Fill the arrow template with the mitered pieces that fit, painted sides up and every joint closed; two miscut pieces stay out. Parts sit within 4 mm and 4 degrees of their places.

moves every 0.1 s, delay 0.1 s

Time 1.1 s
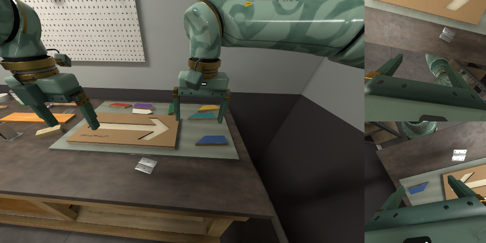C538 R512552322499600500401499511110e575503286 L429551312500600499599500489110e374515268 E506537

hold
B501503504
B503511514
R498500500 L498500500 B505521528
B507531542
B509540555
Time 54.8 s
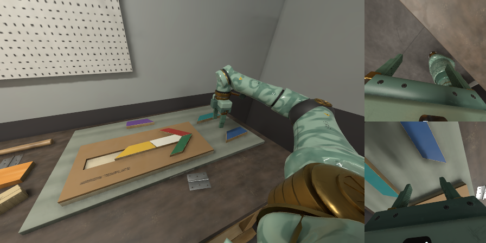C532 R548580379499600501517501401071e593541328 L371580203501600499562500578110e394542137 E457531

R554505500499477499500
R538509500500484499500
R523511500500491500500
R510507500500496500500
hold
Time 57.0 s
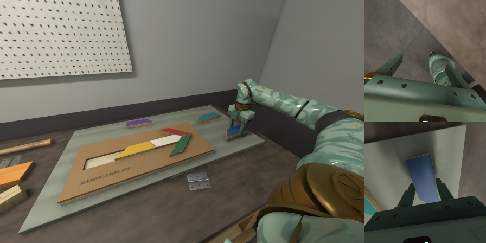C532 R570591378500600500546501411052e606545316 L371580203501600499562500578110e394542137 E457531

R458473486500475500500
R446487482500468500500
R441496481499464500500
R440499480499464500500
R440500480499464501500
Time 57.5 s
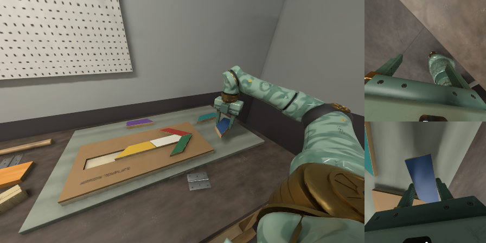C532 R547580371500600501581500442052e599542323 L371580203501600499562500578110e394542137 E457531

R440499480500464501500e470492522 Le500500500
R440499480500464501500
R441499480500464501500
R441501480499464500500
R440500481500464500500
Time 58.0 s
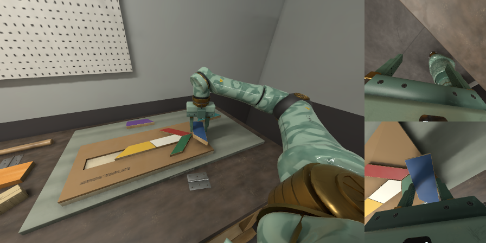C532 R515579361500600500600500504052e581539335 L371580203500600499562500578110e394542137 E457531

R439499480500464501500
R440499480500464501500
R441500480499464501500
R440500481499463501500
R440500481500464501500
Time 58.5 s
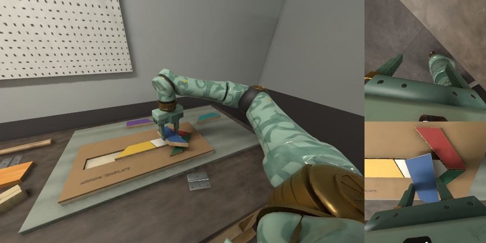C532 R481580350500600499572500570052e549535344 L371580203500600499562500578110e394542137 E457531

R440499481500464501500
R440499480500464501500
R440499480500464501500
R440500481500464501500
R441500481500464501500
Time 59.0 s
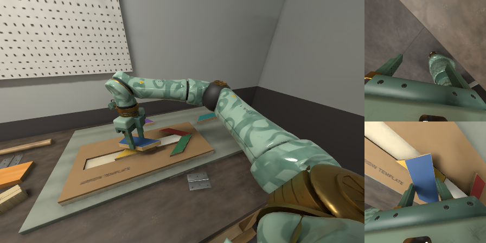C532 R452579341501600499520501598052e524532340 L371580203500600499562500578110e394542137 E457531

R444503482500466501500
R450506485501470502500
R465511490501480502500
R482514495501489501500
R494510499
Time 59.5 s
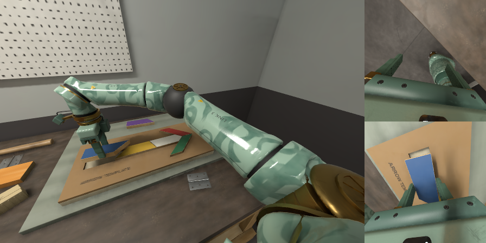C532 R425583333501600499464501593052e496532326 L371580203501600499562500578110e394542137 E457531

R498503500
hold
hold
R501501502500499500500
R501503504
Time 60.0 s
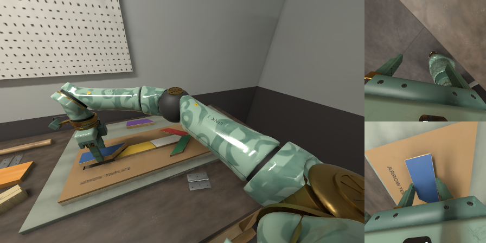C532 R424585333500600500462500593052e496533325 L371580203501600499562500578110e394542137 E457531

R501506503
R501509500
R500510499
R500508500
R501506500
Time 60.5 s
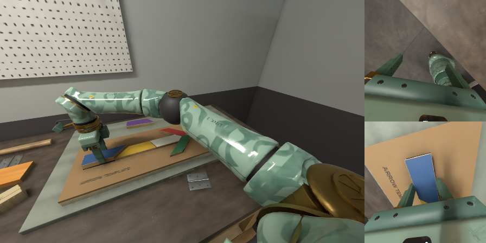C532 R424589334501600500461501592052e496535326 L371580203501600499562500578110e394542137 E457531

R501505500
hold
hold
hold
R500501500500500500515
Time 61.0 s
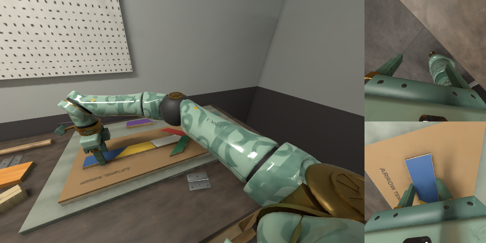C532 R424591334500600500462500592052e496536326 L371580203501600499562500578110e394542137 E457531

hold
hold
hold
R501493499
R501484500
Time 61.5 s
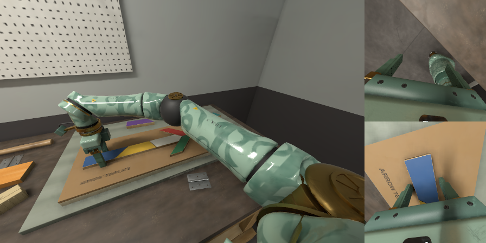C532 R424591333500600500462500592067e496536326 L371580203501600499562500578110e394542137 E457531

R502472497
R504463491
R509463480
R514471468
R518480460
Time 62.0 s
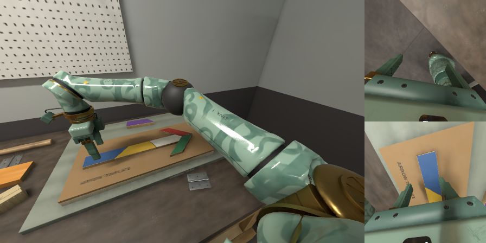C532 R426576328500600500461500592067e498528326 L371580203501600499562500578110e394542137 E457531

R520487456
R521492455
R521493454e504500503
R520493455
R519494457
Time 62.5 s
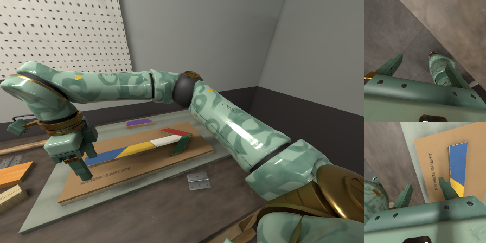C532 R437570302500600500461500592067e504524329 L371580203501600499562500578110e394542137 E457531

R516496463
R512496472
R508498483
hold
hold
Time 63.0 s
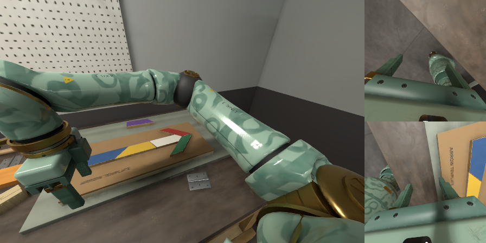C532 R442568290500600500461500592067e503523328 L371580203501600499562500578110e394542137 E457531

hold
hold
hold
hold
hold
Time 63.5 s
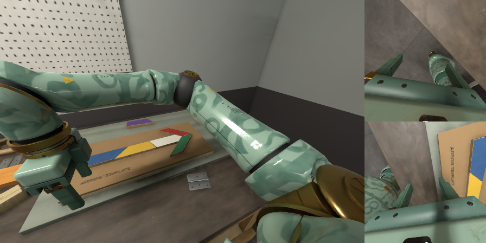C532 R442568290500600500461501592067e503523328 L371580203501600499562500578110e394542137 E457531

hold
hold
hold
hold
hold
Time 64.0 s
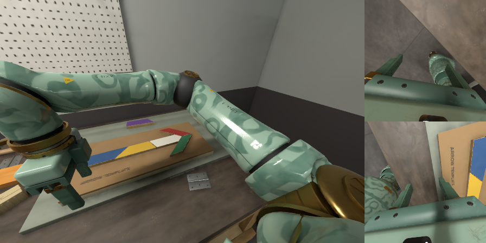C532 R442568290500600499461501592067e503523328 L371580203501600499562500578110e394542137 E457531

done
